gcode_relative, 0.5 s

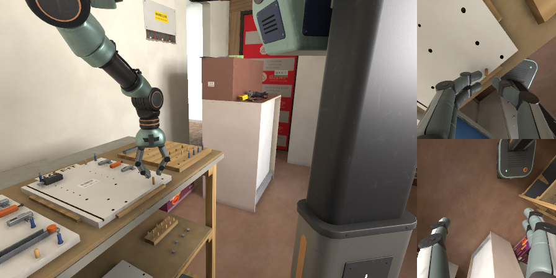R 352 -380 280, 0 0 -100, 0 100 0, 126, tips 0 -75 146, 12 74 147, -12 74 147. L 231 431 80, 0 0 -100, 14 -99 0, 16, tips 0 18 146, 12 -16 146, -12 -16 147. Base. Camera -464 361 393, 95 -15 -29, -16 -99 0

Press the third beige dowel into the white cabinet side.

T1 G91 G1 X-0.9 Y-0.3 Z0.2
T2 G91 G1 X1.4 Y8.6 Z0.1 A0.0 B0.0 C0.0 S16.8
